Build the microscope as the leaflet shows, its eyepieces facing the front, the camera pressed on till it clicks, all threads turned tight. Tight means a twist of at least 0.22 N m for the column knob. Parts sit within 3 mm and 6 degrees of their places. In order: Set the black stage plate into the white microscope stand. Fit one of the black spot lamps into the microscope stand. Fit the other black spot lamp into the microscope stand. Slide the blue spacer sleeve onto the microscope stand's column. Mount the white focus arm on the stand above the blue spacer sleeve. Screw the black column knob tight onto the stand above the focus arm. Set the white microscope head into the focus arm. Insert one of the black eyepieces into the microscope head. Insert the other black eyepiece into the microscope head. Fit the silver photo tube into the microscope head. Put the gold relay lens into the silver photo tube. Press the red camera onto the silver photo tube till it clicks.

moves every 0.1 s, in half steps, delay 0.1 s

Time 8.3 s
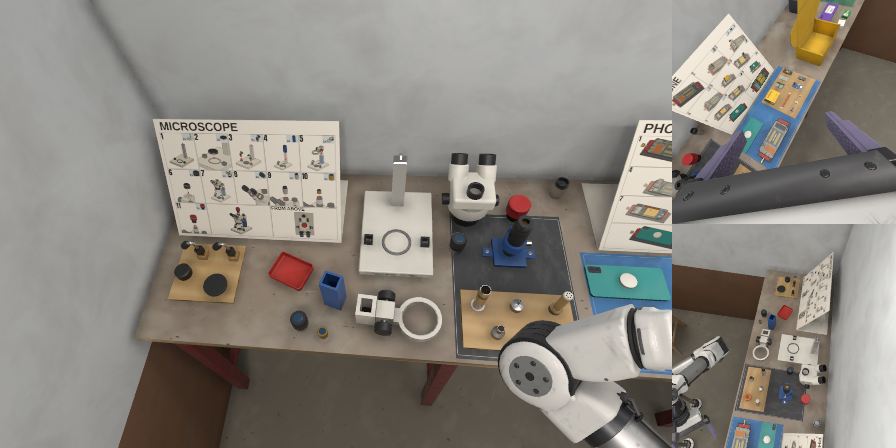C559 R655632294554577533556497417110e558648286

hold
B501501500
B502505501
B504510503
B507515505
B510520506
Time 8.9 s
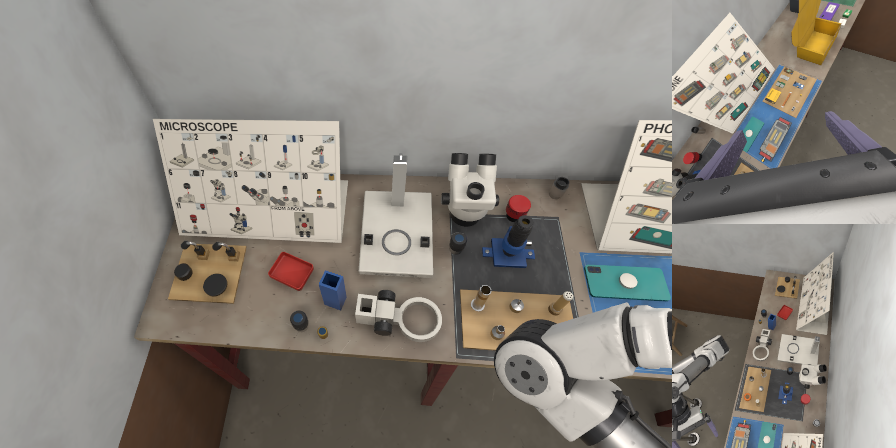C559 R651632295554577534556497417110e553648287

B511524506
B513528507
B515532509
B516535510
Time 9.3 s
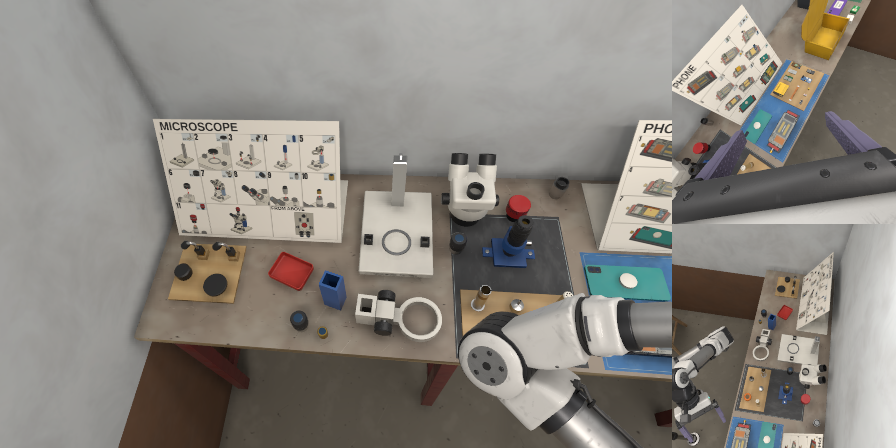C559 R638632300553577535558497418110e538648291

B517538511
B518540512
B519542512
B520543512
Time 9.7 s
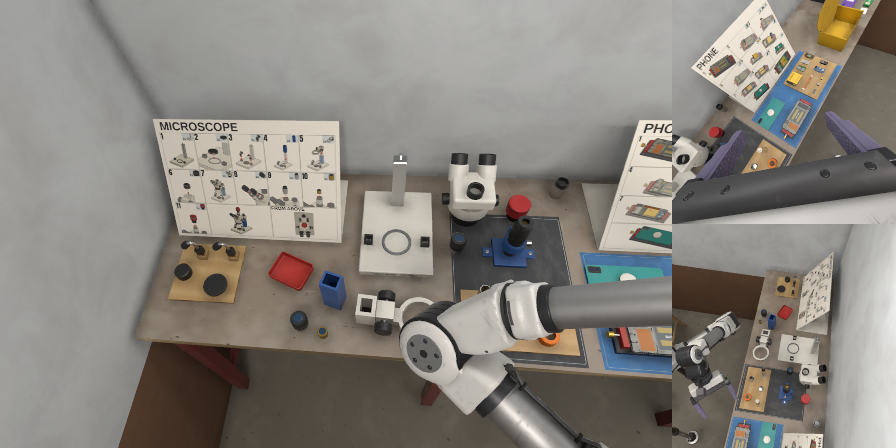C559 R616632308552577536561497420110e516648296

B520544512
B520544512
B520543512
B519542512
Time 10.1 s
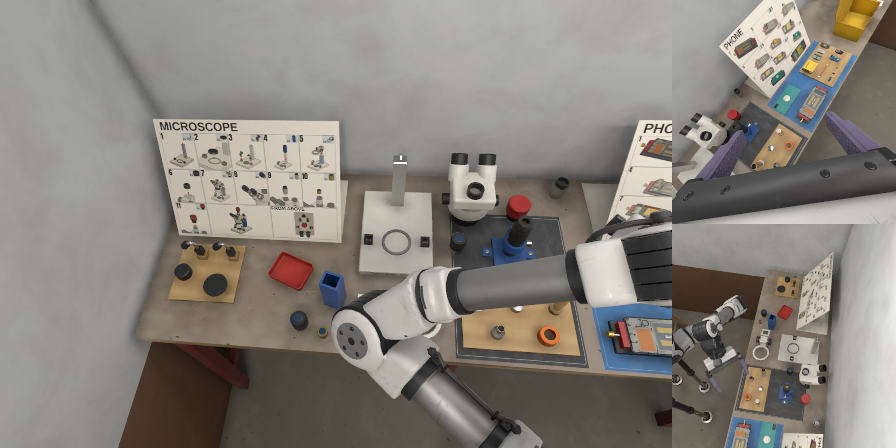C559 R591632316551577538563497423110e492648300

B518541512
B518539511
B517536510
B515532509
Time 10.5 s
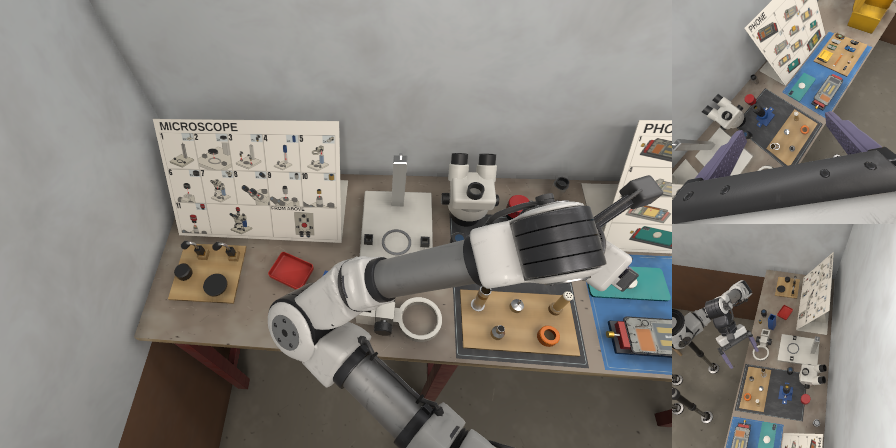C559 R568632323549577540566497425110e471648303

B513528508
B511525507
B509521506
B508516505
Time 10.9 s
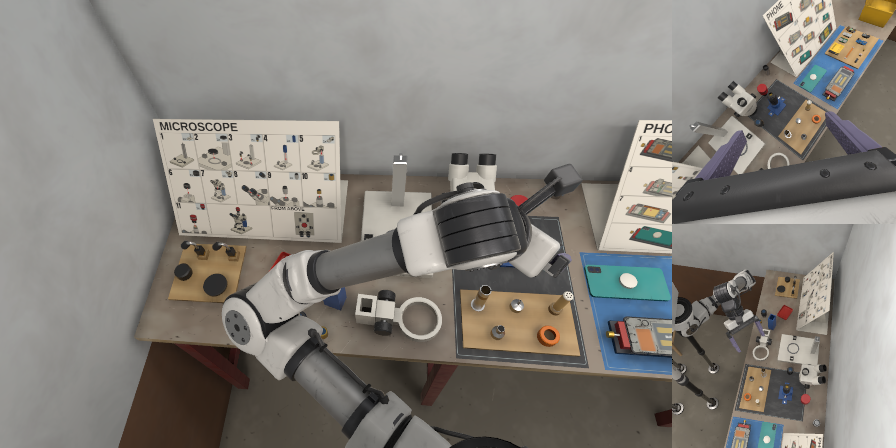C559 R553632327548577541568497426110e457648305

B506511503
B503506501
hold
hold
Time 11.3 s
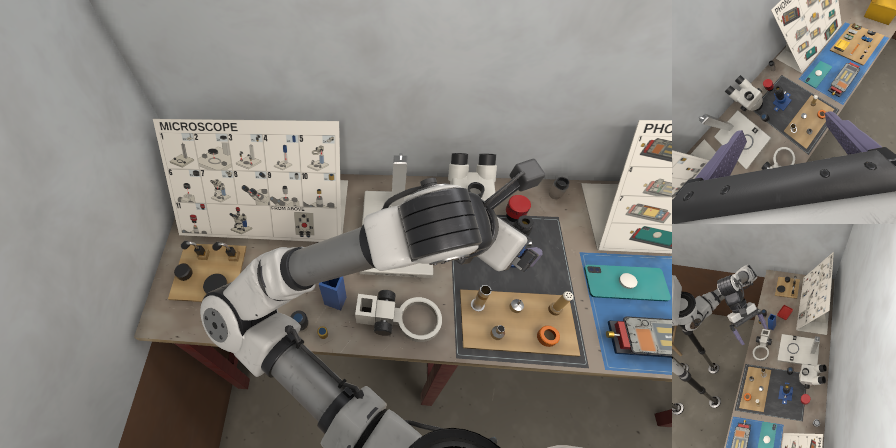C559 R547632328548577541568497427110e453648305

hold
hold
hold
hold
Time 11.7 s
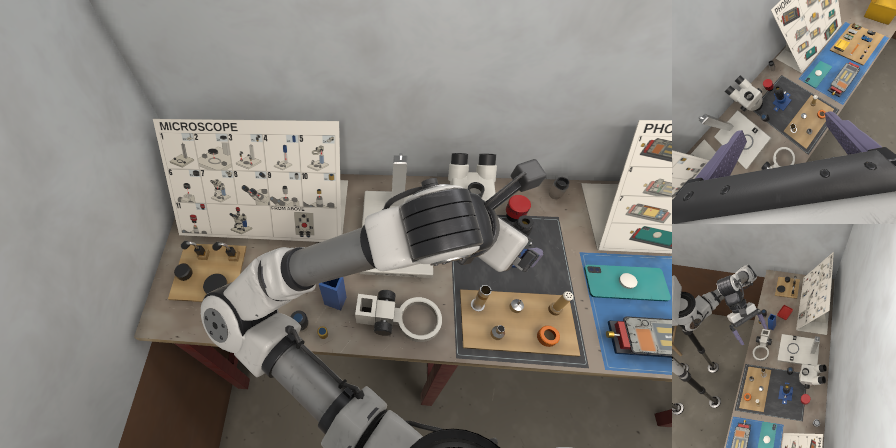C559 R547632328548577541568497427110e453648305

R473510510500494500500e471498462
R440522520498486501496e451512434
R410532527498478501500e451536424
R394542535500472503494e444540402
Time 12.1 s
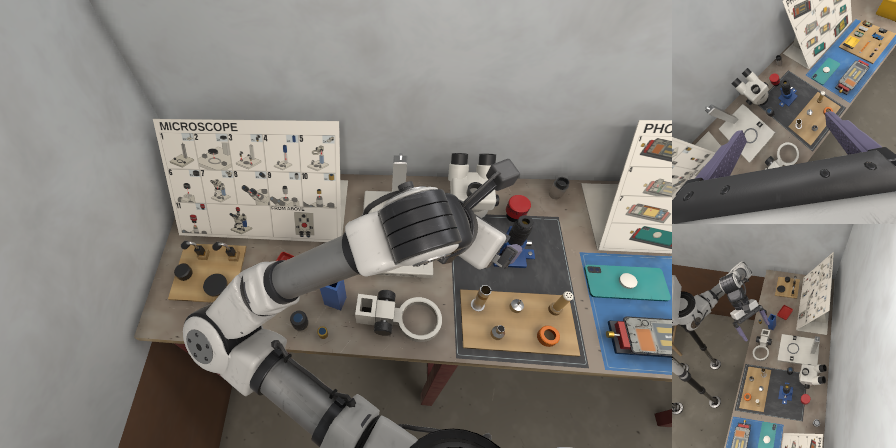C559 R536636332543578545575497434110e445651295

R385544536501468502500e450540393
R381544531500466503500e464546405
R382546529498462501497
R380548527498458501495e480538410
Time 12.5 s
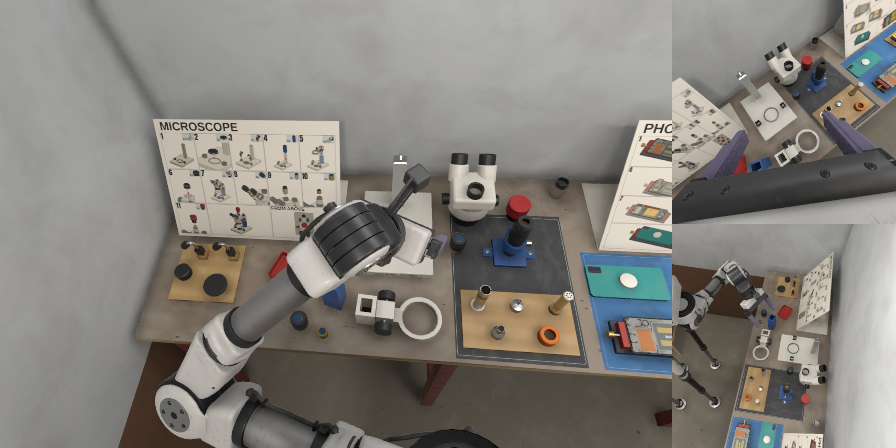C559 R511646339530578554589497454101e436662274

R380548523501454502500e486534411
R378548517501450502497
R377550512501446502500
R376552508501442502497
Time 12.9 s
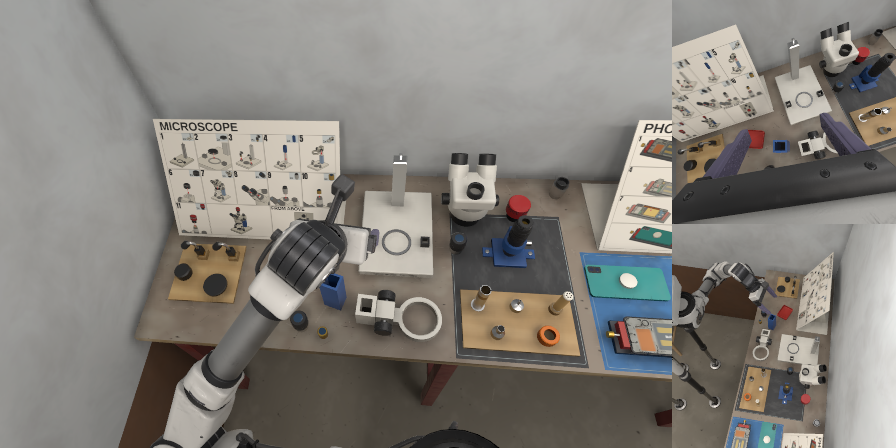C559 R485657343509578562599498488096e435670256

R378554504502438503500
R380556500502438503500
R383560500504444502500
R384562502504450502497
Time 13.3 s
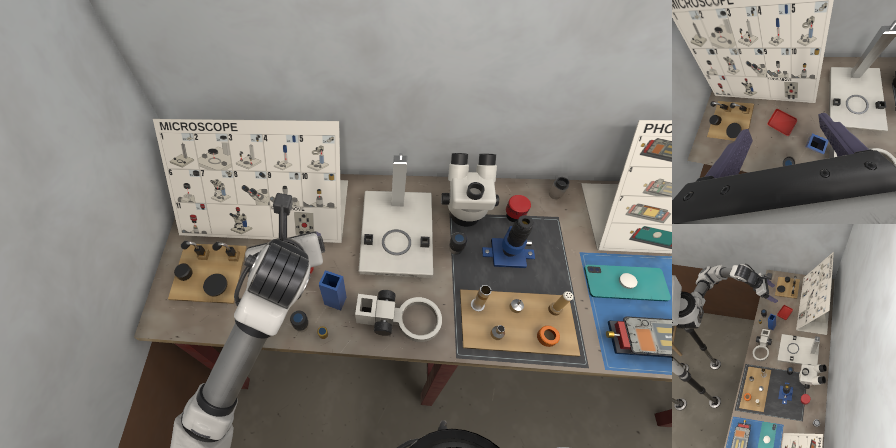C559 R460669344481577561595498531093e437678244

R386566505504456505500
R390568507504460505500
R394570509505466504500
R397572512505472504500
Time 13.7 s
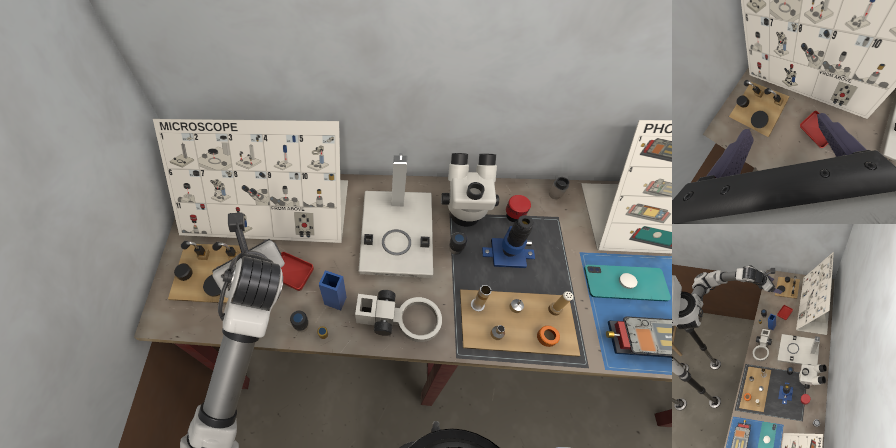C559 R436684345463575555582499557090e441686237

R400572513504476505500
R407570512504478505500
R427564510504484505500
R450560507502490503500
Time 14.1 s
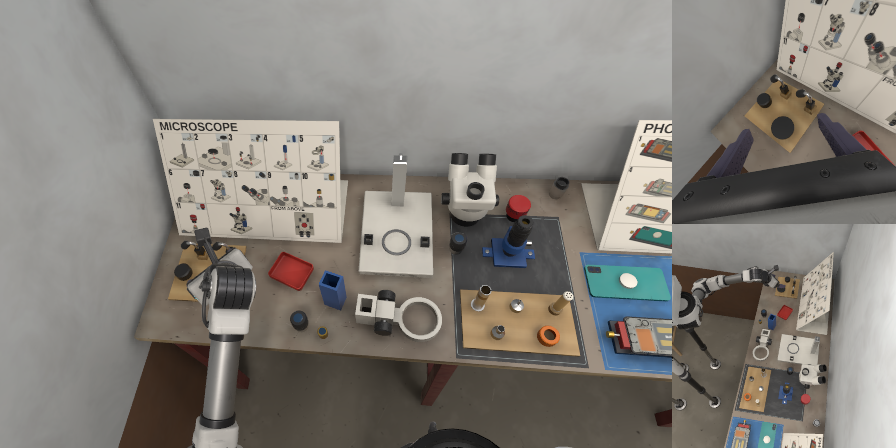C559 R417699348453573550572500569090e445693235

R474546505501494502500
R491532504
R500518503
hold
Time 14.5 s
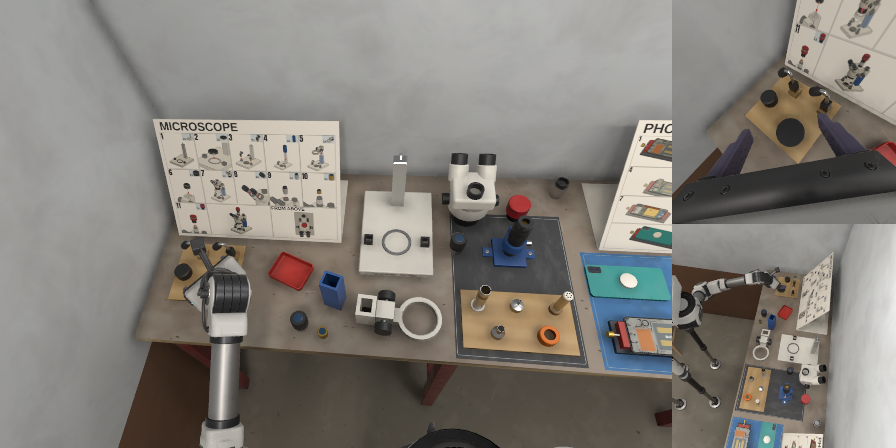C559 R413707348451572549570500571090e447696235

R500500500
hold
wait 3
R496522505501500502493
R490546510501500502485
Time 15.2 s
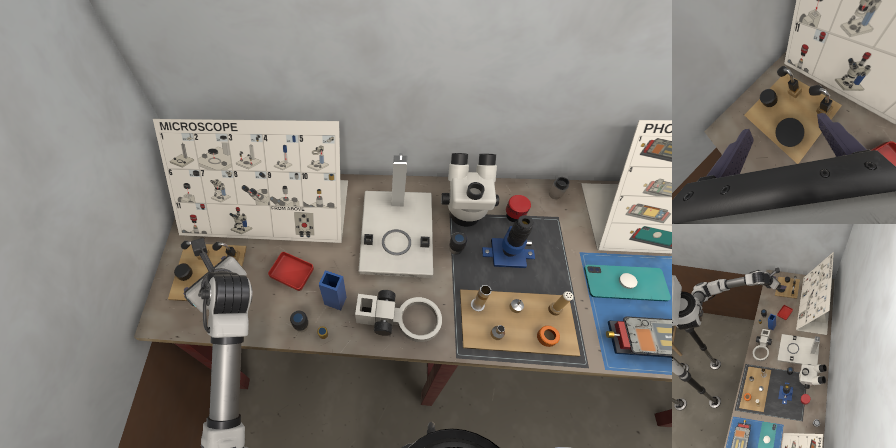C559 R413708349451572549570500571090e447697235

R487560512
R490560513500498500484
R493550510
R496536505
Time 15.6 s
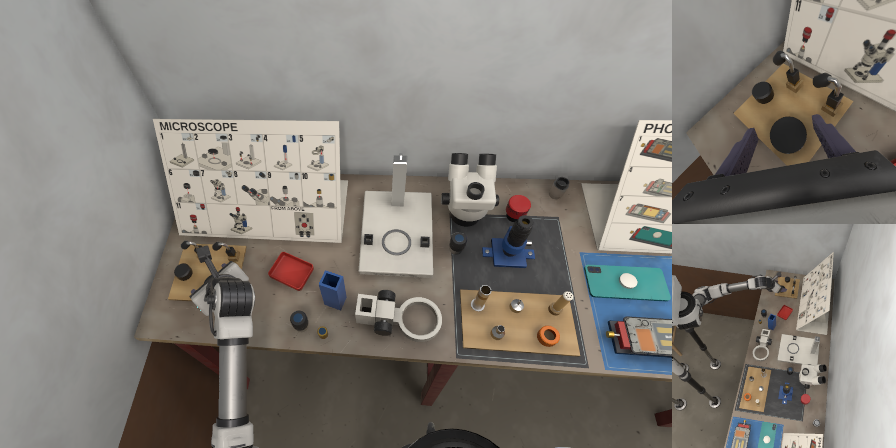C559 R411720351450572549570500572074e451702236

R498518501
hold
hold
R500500500498500501460
R500500500498500501460
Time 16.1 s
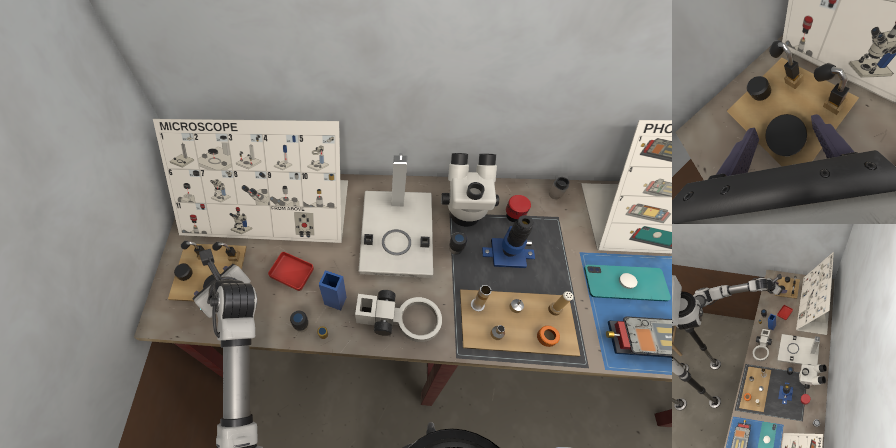C559 R411723352450572549570500572074e451702236

R500500500500500500460
R500500500500500500460
R499500498500500500460
R500500500500500500490
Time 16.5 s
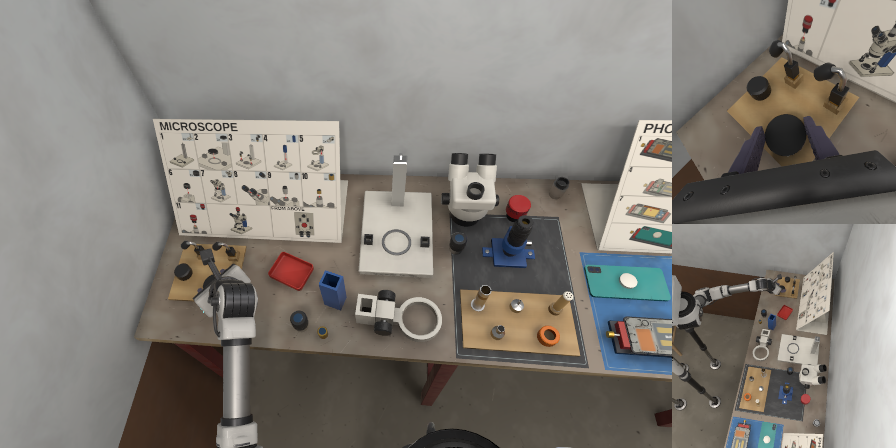C559 R411723351450572548570501572054e451702236

R500500500500500500490
R500500500500500500490
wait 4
R507472502500502500500
R519444508500506500500
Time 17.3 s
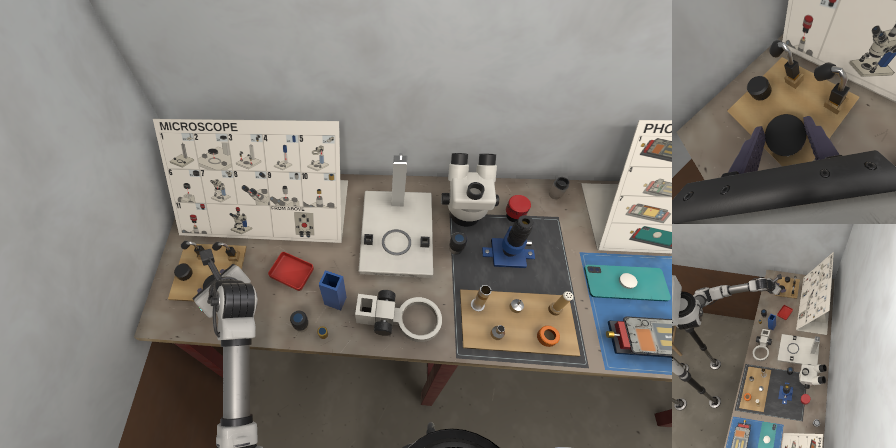C559 R411721352450572549570500571054e451702236

R551436522500518500500
R582444536501530502500
R605458544501536502500
R612470543503536500500
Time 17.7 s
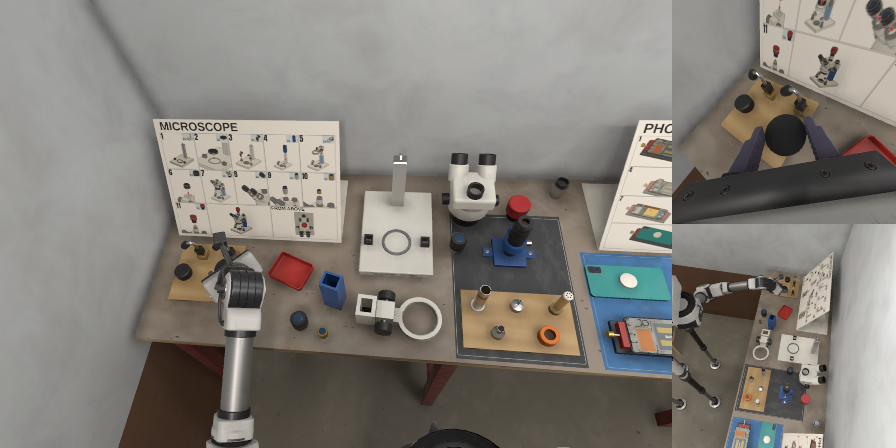C559 R427709358459571558582501557054e447698239

R617478540502534499500
R618484534500530500500e493494530
R620486530500526500500e495494536
R620488527500522500500e498498541
